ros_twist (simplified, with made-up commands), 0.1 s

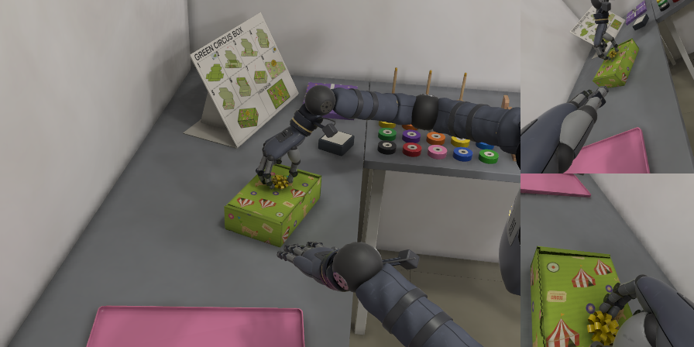R 651 -151 88, 0 0 -100, 79 61 0, 37, tips 15 20 124, 24 72 125, 7 73 125, -10 42 59, -22 40 53. L 449 299 166, 14 -10 -99, -56 81 -16, 28, tips 56 -104 74, 27 -144 97, 4 -151 106, -17 -145 98, -40 -123 85. Base. Camera 296 1145 962, 25 -81 -54, -95 -30 1

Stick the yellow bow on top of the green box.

right_twist: {linear: {x: 0.001, y: 0.001, z: -0.005}, angular: {x: 0.00, y: 0.00, z: 0.00}}
right_gripper: {position: 0.023}
right_thumb: {thumb_x: 0.000, thumb_y: 0.000, thumb_z: 0.000}
right_index: {index_x: 0.000, index_y: 0.000, index_z: 0.000}
right_middle: {middle_x: 0.000, middle_y: 0.000, middle_z: 0.000}
right_ring: {ring_x: 0.000, ring_y: 0.000, ring_z: 0.000}
right_little: {little_x: 0.000, little_y: 0.000, little_z: 0.000}
left_twist: {linear: {x: 0.000, y: 0.000, z: 0.000}, angular: {x: 0.00, y: 0.00, z: 0.00}}
left_gripper: {position: 0.029}
left_thumb: {thumb_x: 0.000, thumb_y: 0.000, thumb_z: 0.000}
left_index: {index_x: 0.000, index_y: 0.000, index_z: 0.000}
left_middle: {middle_x: 0.000, middle_y: 0.000, middle_z: 0.000}
left_ring: {ring_x: 0.000, ring_y: 0.000, ring_z: 0.000}
left_little: {little_x: 0.000, little_y: 0.000, little_z: 0.000}
cmd_vel: {linear: {x: 0.000, y: 0.000}, angular: {z: 0.00}}
